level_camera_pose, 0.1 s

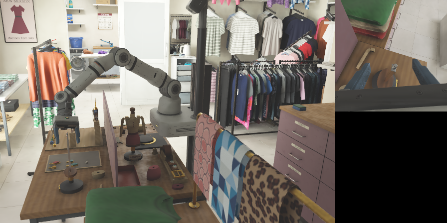R -453 535 1272, 26 71 -65, -82 -19 -54, 83. Base. Camera 786, 1 29 96, 100 -2 0
R387634568526571435418481446083 B500500500

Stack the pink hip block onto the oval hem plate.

R396621565533574441433474430083
